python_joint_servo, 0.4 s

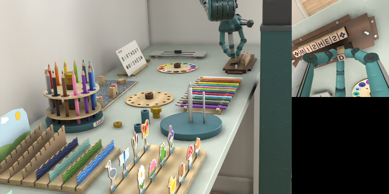R joints 73 -13 109 -44 -84 -108, 64 -259 58, -10 -3 -99, 82 56 -10, 17, tips 0 -16 153, 15 9 152, -14 8 152. Torso joints 812. Base. Camera -179 1640 515, 30 -90 -31, -95 -29 -6
arm.servo_j([1.268, -0.225, 1.909, -0.773, -1.463, -1.880])
arm.gripper.move(0.017)
arm.move_thumb(0.000, -0.016, 0.153)
arm.move_index(0.015, 0.009, 0.152)
arm.move_middle(-0.014, 0.008, 0.152)
torso.move(0.812)
base.move(0.000, 0.000, 0.000)

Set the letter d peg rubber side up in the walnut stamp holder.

arm.servo_j([1.286, -0.205, 1.883, -0.750, -1.412, -1.969])
arm.gripper.move(0.002)
arm.move_thumb(0.000, -0.007, 0.149)
arm.move_index(0.005, 0.003, 0.147)
arm.move_middle(-0.003, 0.002, 0.146)
